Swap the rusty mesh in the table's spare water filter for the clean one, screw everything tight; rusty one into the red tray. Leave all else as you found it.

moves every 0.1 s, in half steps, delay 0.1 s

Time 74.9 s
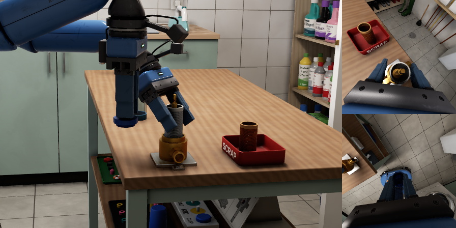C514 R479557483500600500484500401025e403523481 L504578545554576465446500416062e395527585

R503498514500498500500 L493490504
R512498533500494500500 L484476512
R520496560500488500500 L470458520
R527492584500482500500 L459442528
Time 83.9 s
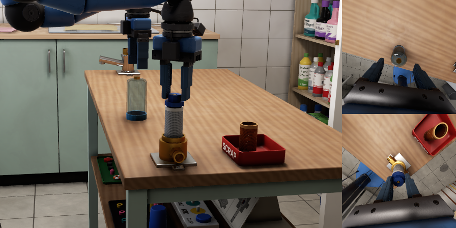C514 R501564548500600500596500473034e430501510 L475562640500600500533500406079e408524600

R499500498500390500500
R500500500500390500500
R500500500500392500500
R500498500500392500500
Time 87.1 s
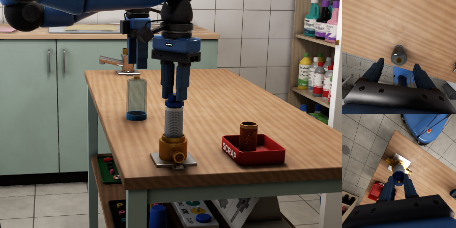C514 R500564548499600500427499568026e430501510 L475562640500600500533500406079e408524600

R506498503499612498500
R506498503499612498500
R506498503501612497500
R506498503499612498500
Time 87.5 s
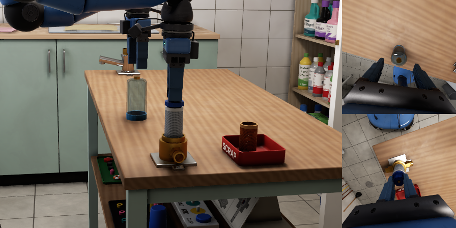C514 R500564548499600500512500599026e430501510 L475562640500600500533500406079e408524600

R506500503499612498500
R506500503499612498500
R506500503499612498500
R505500502499612498500
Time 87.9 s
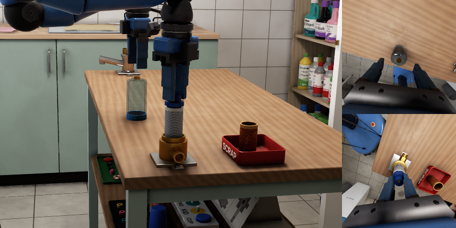C514 R500564548499600500575501566026e430501510 L475562640501600500533500406079e408524600

R505500502499612498500
R505500502499612498500
R505500502501612497500
R505500502501610497500
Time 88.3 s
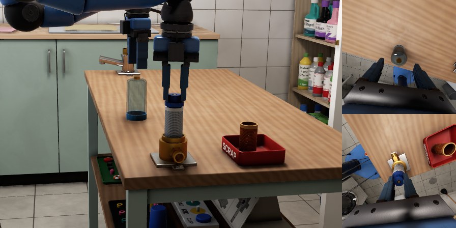C514 R500564548499600500598501478026e430501510 L475562640500600500533500406079e408524600

R505500502501596497500
R505500502499574498500
R505500502499544498500
hold
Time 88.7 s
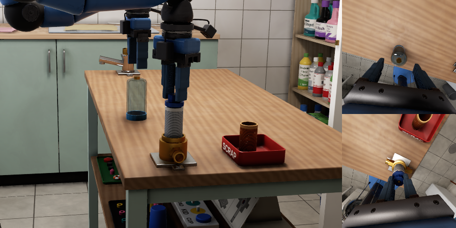C514 R500565548499600500569501428026e430501510 L475562640500600500533500406079e408524600

hold
hold
R501500502500500500500
hold
hold
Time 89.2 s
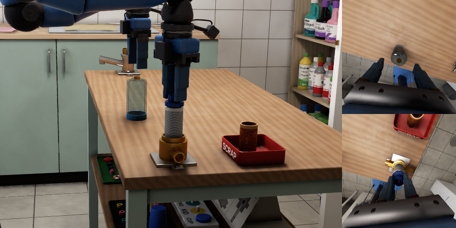C514 R500565548499600500564501423026e430501510 L475562640500600500533500406079e408524600

hold
R500500500500500500500
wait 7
R503500501499502498510
R504500502501504497508
hold
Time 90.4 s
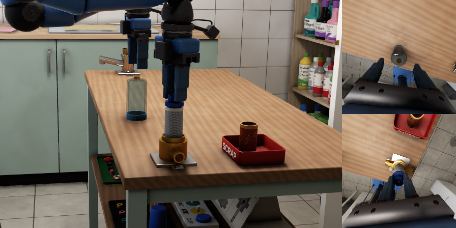C514 R500565548499600500564500423026e430501510 L475562640500600500533500406079e408524600

R504500502499496498500
R504500502499470498500
R504500502500442500500
R504500502502416499500
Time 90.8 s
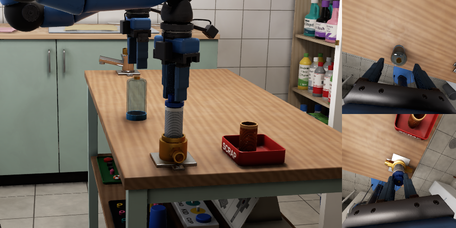C514 R500564548500600500570500429026e430501510 L475562640500600500533500406079e408524600

R504500502502398499500
R502500499500390500500
R501498497500390500500
R499498498500390500500
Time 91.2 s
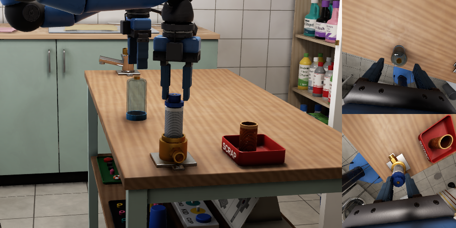C514 R501565548500600500600500493034e430501510 L475562640500600500533500406079e408524600

R500500500500392500500 L499498498500498500500
R500500500500390500500
R500500500500390500500
R500500500500390500500
